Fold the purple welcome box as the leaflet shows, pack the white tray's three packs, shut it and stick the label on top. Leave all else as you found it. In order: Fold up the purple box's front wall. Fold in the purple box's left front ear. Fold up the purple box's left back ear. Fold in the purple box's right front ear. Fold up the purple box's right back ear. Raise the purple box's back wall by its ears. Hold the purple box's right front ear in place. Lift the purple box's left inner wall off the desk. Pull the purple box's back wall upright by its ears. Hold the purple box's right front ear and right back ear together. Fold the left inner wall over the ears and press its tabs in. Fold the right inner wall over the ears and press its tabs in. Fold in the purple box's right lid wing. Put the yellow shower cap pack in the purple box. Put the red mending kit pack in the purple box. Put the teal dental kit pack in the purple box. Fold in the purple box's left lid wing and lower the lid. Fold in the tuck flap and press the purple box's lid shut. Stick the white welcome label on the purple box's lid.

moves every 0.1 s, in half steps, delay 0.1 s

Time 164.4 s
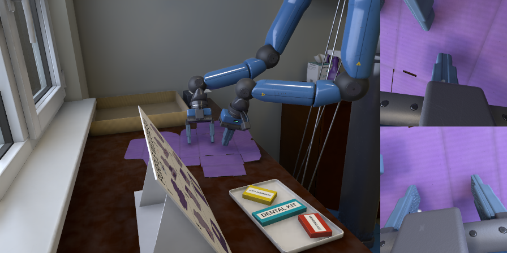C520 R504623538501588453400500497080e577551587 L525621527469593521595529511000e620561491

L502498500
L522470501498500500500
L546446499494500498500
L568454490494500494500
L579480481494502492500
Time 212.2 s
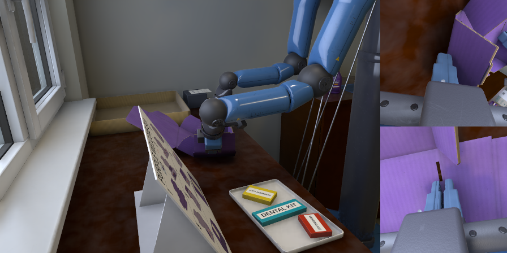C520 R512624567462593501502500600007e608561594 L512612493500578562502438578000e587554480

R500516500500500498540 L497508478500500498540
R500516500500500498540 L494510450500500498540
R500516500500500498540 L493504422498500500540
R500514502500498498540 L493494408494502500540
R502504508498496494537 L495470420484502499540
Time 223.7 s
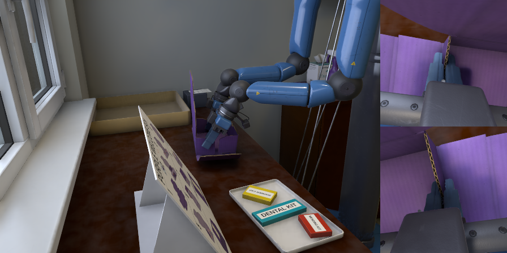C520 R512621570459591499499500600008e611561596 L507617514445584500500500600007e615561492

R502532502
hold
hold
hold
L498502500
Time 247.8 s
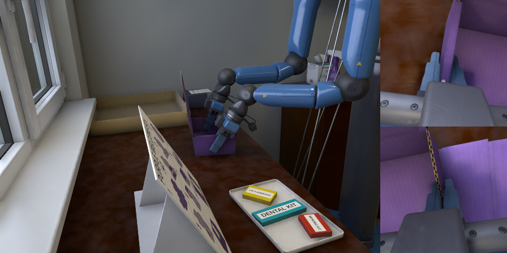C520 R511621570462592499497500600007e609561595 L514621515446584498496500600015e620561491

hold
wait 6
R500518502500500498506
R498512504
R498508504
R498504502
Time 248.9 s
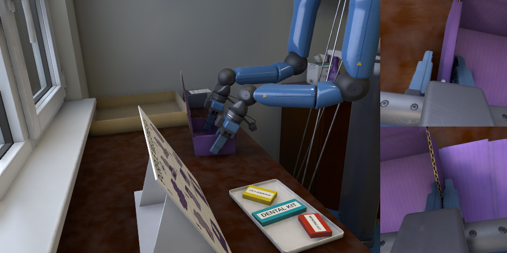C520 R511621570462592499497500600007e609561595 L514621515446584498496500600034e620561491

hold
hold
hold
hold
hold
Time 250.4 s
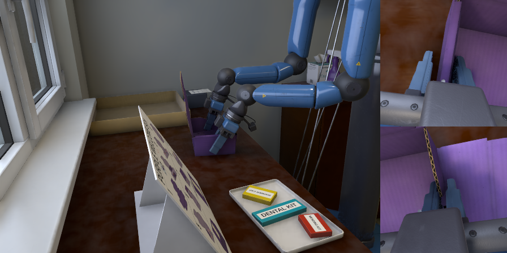C520 R511621571462593499497500600013e609561595 L513621515446584498496500600034e620561491

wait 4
R500502500
R500506500
R500508500
R500510500
R500514500
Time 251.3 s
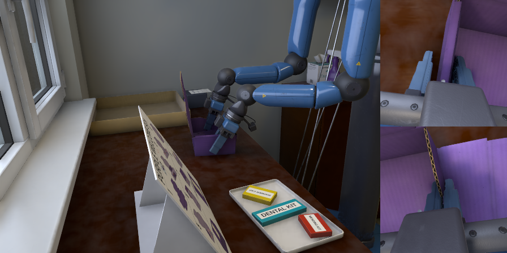C520 R511621571462593499497500600007e609561595 L513621515446584498496500600034e620561491

R502516500
hold
hold
hold
R502514500
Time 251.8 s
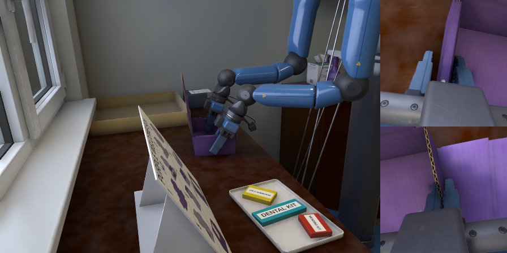C520 R511622571462593499497500600008e609561595 L513621515446584498496500600034e620561491

R500516500
R500516500
R500514502
R502512502
hold
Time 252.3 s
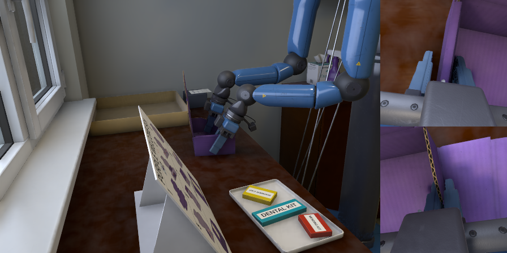C520 R511623570462593499497500600008e609561595 L513621515446584498496500600034e620561491

hold
L500502498500500502466
hold
hold
hold
hold
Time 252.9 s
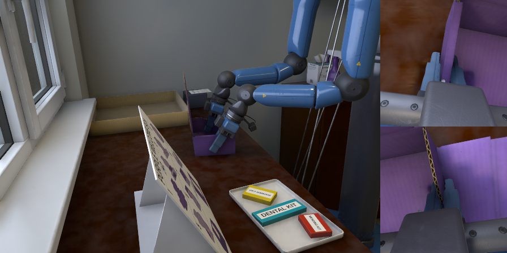C520 R511624570462593499497500600007e609561595 L513621515446584498496500600013e620561491

hold
hold
L498504500500500500500
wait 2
L498510500
L498514500
L496520500500502500500
L496526500
R500510500
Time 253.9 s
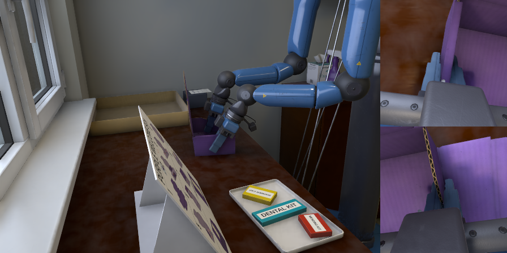C520 R511624570462593499497500600007e609561595 L513621515446584498497500600013e620561491

hold
hold
L496526500500500500510
hold
hold
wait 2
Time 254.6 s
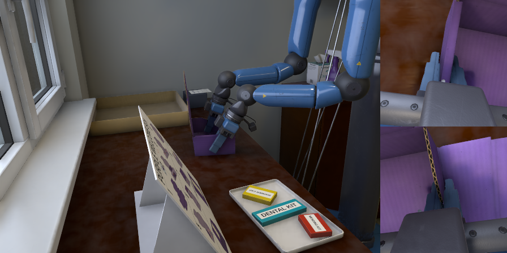C520 R511624571462593499497500600007e609561595 L513621515446584498497500600022e620561491

L494520498500500502492
hold
hold
hold
L494514498
L494508498
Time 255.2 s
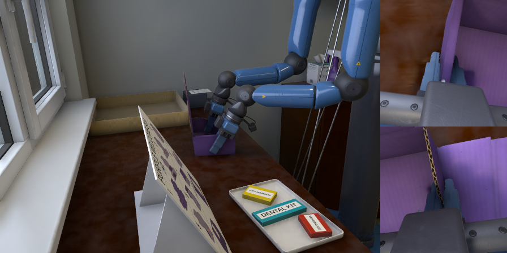C520 R511624571462593499497500600007e609561595 L514622515447585499498500600015e619561491

L494504500
L494500500
L494500500
hold
hold
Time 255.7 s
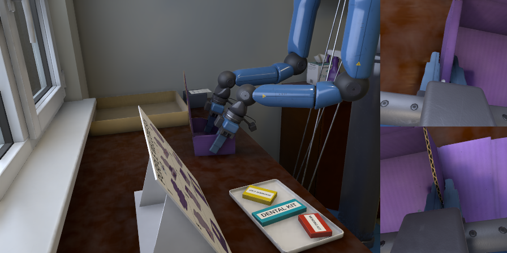C520 R511624571462593499497500600007e609561595 L513621515447585499498500600015e620561491

L494502500500500502485
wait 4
L496504500
hold
hold
L496508500500500502510
L496512500
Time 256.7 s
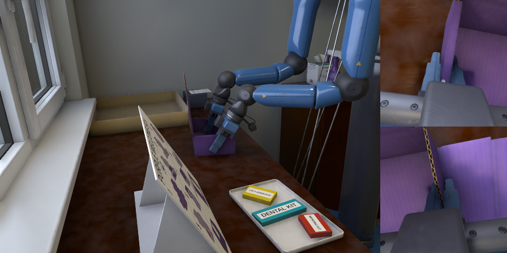C520 R511624571462593499497500600007e609561595 L513621515446584499498500600013e620561491

L496516500
L496520500
L496522500
L496526500500500502491
hold
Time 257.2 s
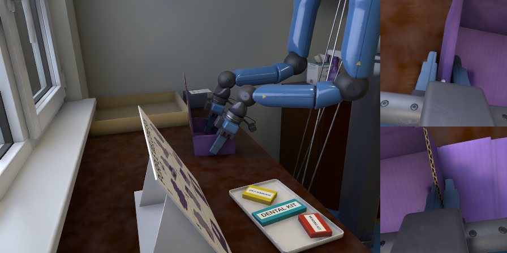C520 R511624570462593499497500600007e609561595 L513621515447585499498499600023e620561491

hold
hold
L494522498
L494522498498498506497
hold
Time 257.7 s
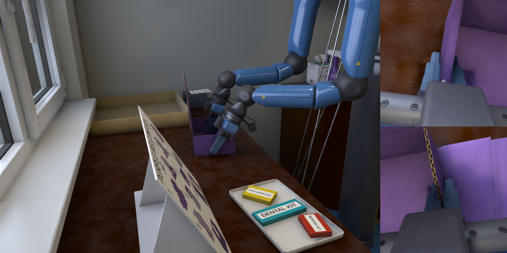C520 R511624571462593499497500600007e609561595 L514622515448585499498499600014e619561491

hold
L494522498498500506493
L494522498498500506493
L494522498500500506493
hold
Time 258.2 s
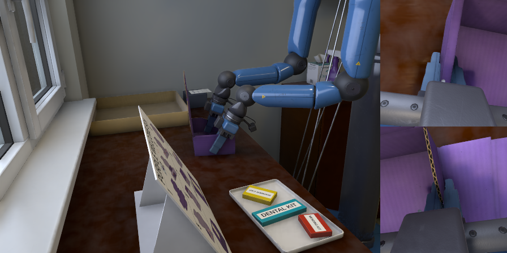C520 R511624571462593499497500600007e609561595 L514622515448585499498499600014e619561491

L494522500
hold
hold
L494524498
hold
L494526496
hold
hold
L494526496500500506510
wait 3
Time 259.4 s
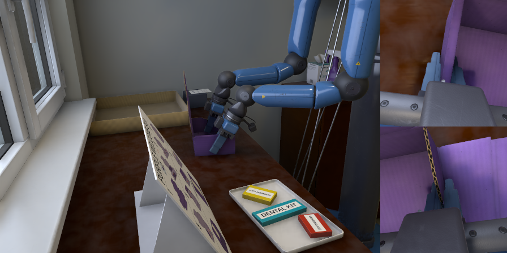C520 R511624571462593499497500600007e609561595 L514622515448585499498500600013e619561491

hold
L494524496500500506492
hold
hold
hold
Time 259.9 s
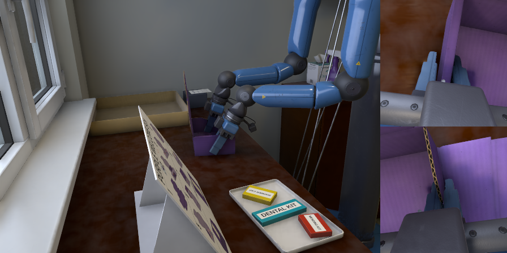C520 R511624571462593499497500600007e609561595 L513622515447585499498500600023e619561491

hold
R498510500500500498509 L494522498500500504485
R498504500 L494518500
R498484500 L494512502
R498454500 L494510504
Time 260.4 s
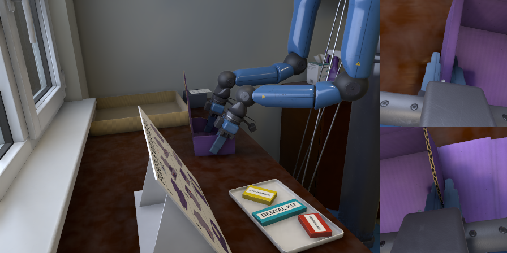C520 R511623571462593499497500600007e609561595 L514622515448585499498500600013e619561491

R498418502 L494508502
R504402510 L496508500
R509420536500500490500
R514448568501500482500
R515478593501500474500
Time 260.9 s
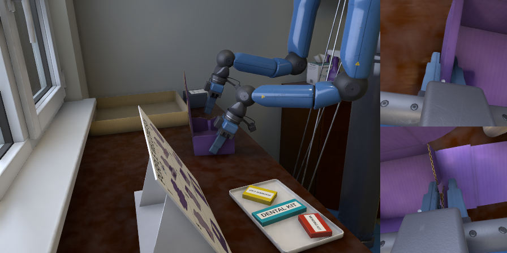C520 R513602576467594499497500600016e609561596 L513622516448585499498500600013e619561491

R513502604501500470500 L496508500500500506500
R499524606501502470500
R487538602501502472500
R481550595501500476500
R481558585503500480500
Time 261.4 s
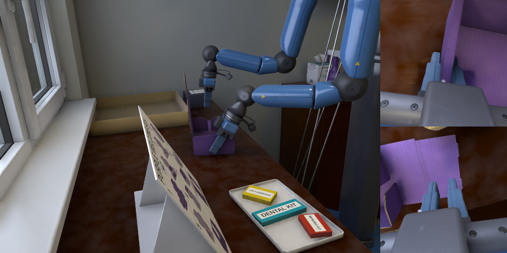C520 R513606604492600499497501600016e598559599 L513622516447585499498500600013e619561491

R488560556502500488500
R495556526
R498534508
hold
hold
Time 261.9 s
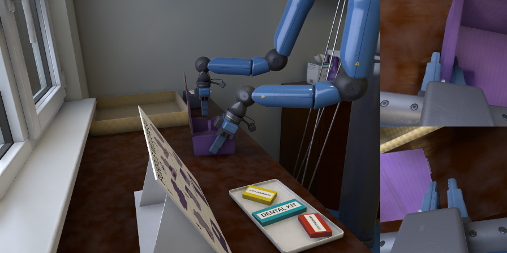C520 R511619614499600500497500600016e590557603 L513622516447585499498500600013e619561491

R500502498500500498500
hold
R498510500500500500484
R500526500
R500532498
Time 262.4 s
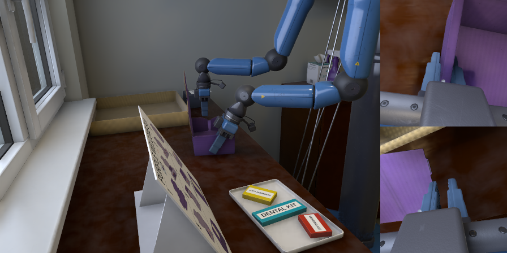C520 R511620614500600500497500600016e590557602 L513622516448585499498500600013e619561491

R500528498500502498500
R500520494
R498508486500500500500
R499502484
R499502484
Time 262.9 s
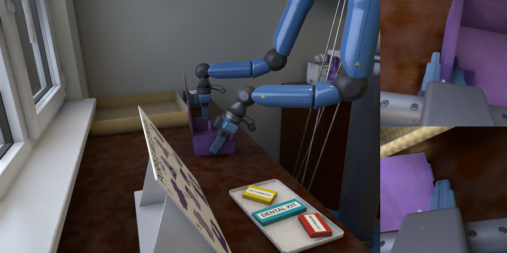C520 R512626612500600500498500600000e590556602 L513622516447585499498500600013e619561491

R500500488
R500500490
R500496492494500500500
R500490492484500499500
R500484490474500499500
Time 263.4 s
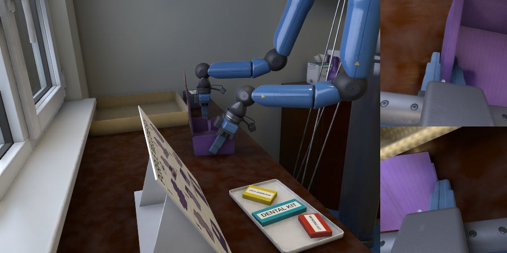C520 R511625611500600498498502600000e590557602 L513622516447585498498500600013e619561491

R500480488466500499500
R501476484462500499500
R501472480462500499500
R501470474462500499500
R501470468460500499500
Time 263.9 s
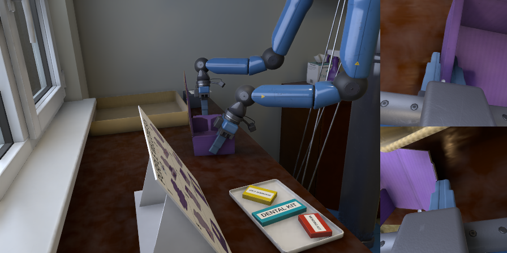C520 R511618609501595468498532595000e588556606 L513622516448585498498501600013e619561491

R501472464462500499500
R501474460464500499500
R501484460470498499500
R501500468478498499500
R501520476486500498500
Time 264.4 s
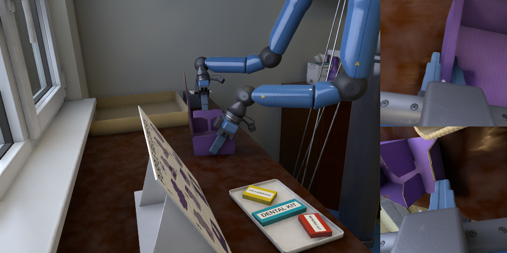C520 R512611601501581442498558581000e586554609 L513622515448585499498500600013e619561491

R501542484
R498548490
R498550490
R500538488
R500518488
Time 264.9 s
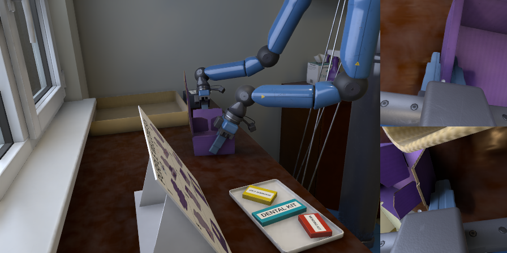C520 R512622597502578437499563578000e583553610 L513622516448585499498500600013e619561491

R498498488
R498484490
R498474490
R498468486
R499464482
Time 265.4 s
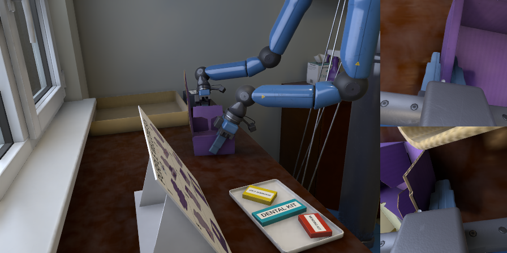C520 R512619593502578437499563578000e585554608 L513622516447585499498500600013e619561491

R499464476
R501474480
R500488490
R498498496
hold
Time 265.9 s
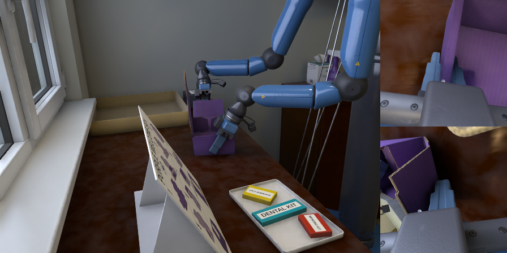C520 R512612590502578437499563578000e587555606 L513622516447585499498500600013e619561491

hold
R496494492502500504540
R495486484504500508540
R495486478502500512540
R495488476500500514540
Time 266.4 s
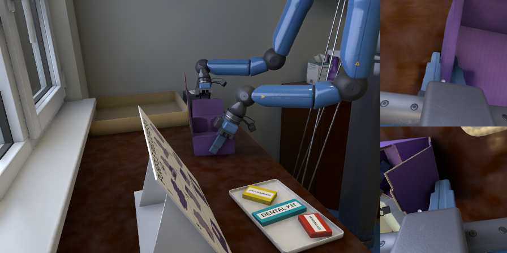C520 R512610587499579439496561579000e589556605 L513622515448585499498500600013e619561491

R493490472502500514540
R491494470504500512540
R493498466504500512540
R493500460504502514527
R495500456504502514500
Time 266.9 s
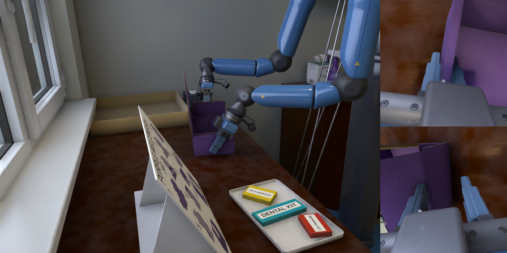C520 R510608579488580441488558581059e595558602 L513622516448585499498500600013e619561491

R497502456502500514500
R499508456502500512500
R499514456502502512500
R501526468509504518500
R503534482517506523500
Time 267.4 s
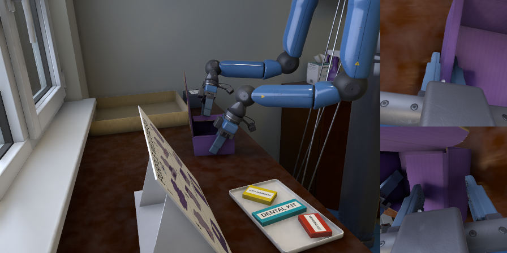C520 R510609567477579443482554582065e602560599 L513622515448585499498500600013e619561491

R502532498523510521500
R502526510527512519500
R502522514532514515500
R502518514532516513500
R504516512532516513500
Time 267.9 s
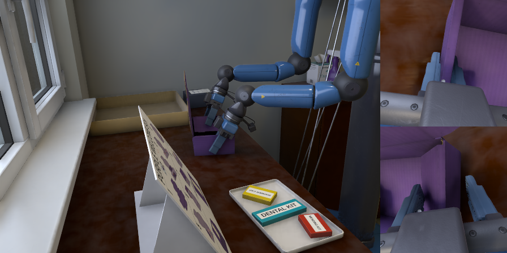C520 R511616568457584467484528595065e614561598 L513622516448585499498500600013e619561491

R504518512532518511500
R504520510530518509500
R504520510526516509500
R502514508516510505500
R500506504506502500500
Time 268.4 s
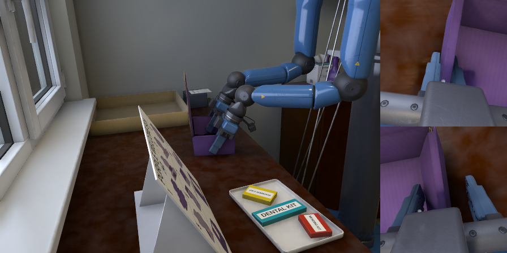C520 R512621570446584497497502600065e618561598 L513622516448585499498500600013e619561491

R498502500502500500500
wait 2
R498500502
hold
R498500502500500500460
R498500500500500500460
R500502500500500500460
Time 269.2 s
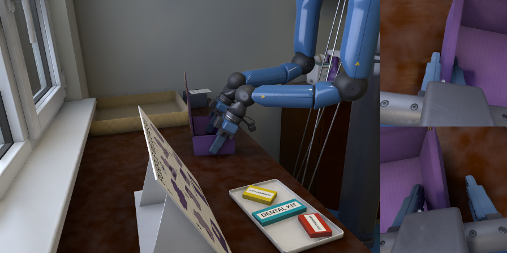C520 R512621571446584499498500600065e618561598 L513622516447585499498500600013e619561491

hold
R498502502500500500461
hold
R500502508
R500504506504500498500
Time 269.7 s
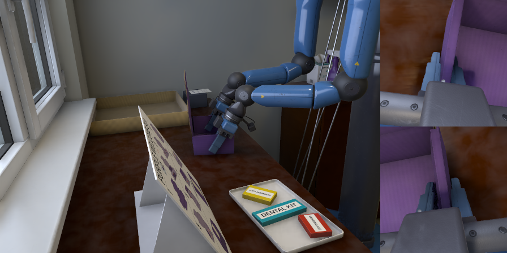C520 R512620570445584497498502600024e618561598 L513622517447585500498500600013e619561491

hold
hold
R502506502
R502514502
R502520502
R504526502
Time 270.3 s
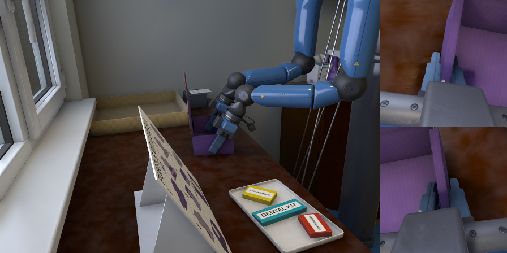C520 R511621571446584498497501600021e618561598 L513622516448585499498500600013e619561492

R504528502502502498500
R504528502
hold
hold
R502524504504502500490
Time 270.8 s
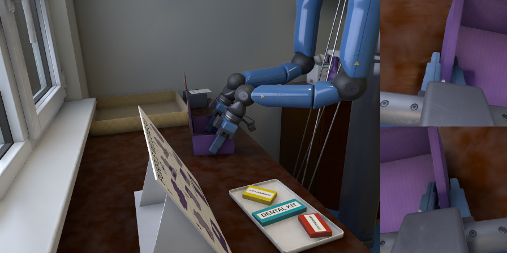C520 R512621570446584497498502600021e617561598 L513622516448585499498500600013e618561492

R502524504504502500490
R502524502504500502490
hold
R502524502504500502490
R502524502504500502491
R502524502504500502491
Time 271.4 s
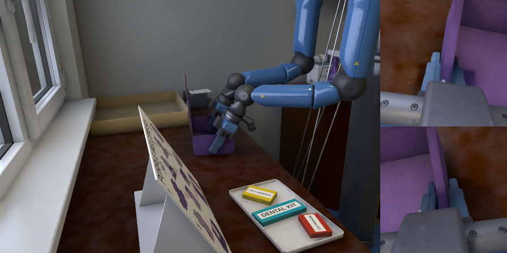C520 R512622571447585498498501600018e617561598 L513622516448585499498500600013e618561492

hold
hold
hold
hold
hold
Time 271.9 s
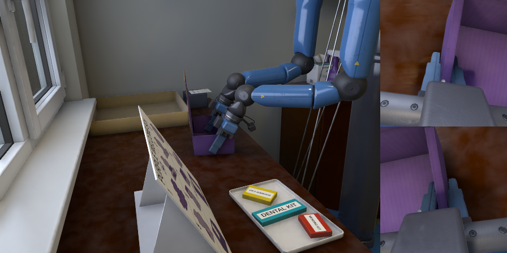C520 R512622571447585499499501600017e617561598 L513622516448585499498500600013e619561492

hold
R502526502
R502526504
hold
hold
R502528504502498502510
R502528504502498502505
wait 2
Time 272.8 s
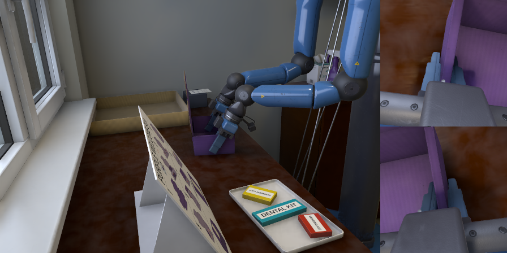C520 R512622571447585498499501600016e617561598 L513622516448585499498500600013e618561492

hold
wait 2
R500524502
hold
hold
R500518502
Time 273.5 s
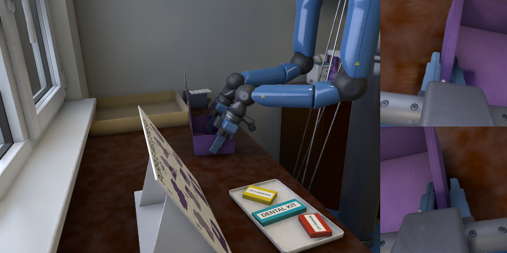C520 R512622571449586499498500600021e617561598 L513622516448585499498500600013e619561492

R500514500
R500510498
R500506498
hold
R500508498
hold
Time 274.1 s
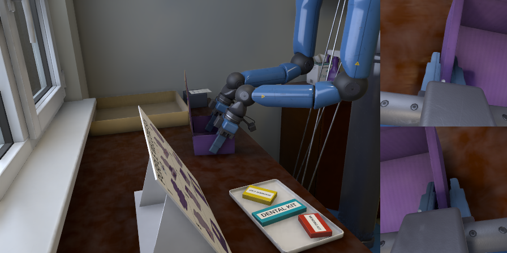C520 R512621571448585499498500600021e617561598 L513622516447585499498500600013e619561491

hold
R500510498500502504479
hold
hold
hold
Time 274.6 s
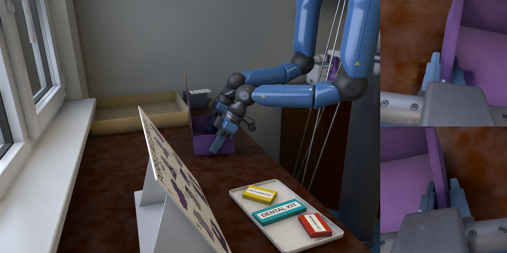C520 R512621571447585499498501600019e617561598 L513622516447585499498500600013e619561491

hold
hold
hold
hold
R500514498
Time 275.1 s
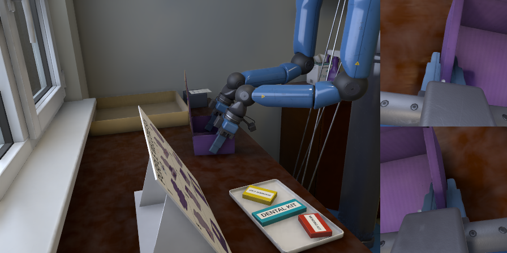C520 R512621571447585499499500600013e617561598 L513622516447585499498500600013e619561491

R500518500
R500522502
R502526504
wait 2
R502526504500500504510
R502526504500500504505
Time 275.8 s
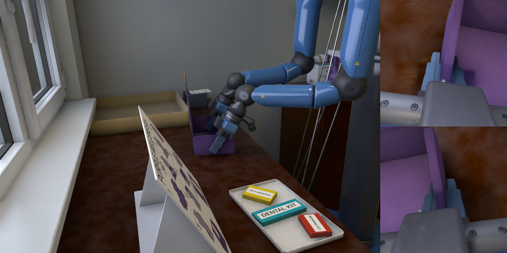C520 R512621571447585499498500600013e617561598 L513622516448585499498500600013e619561492

hold
hold
hold
hold
R500522504
hold
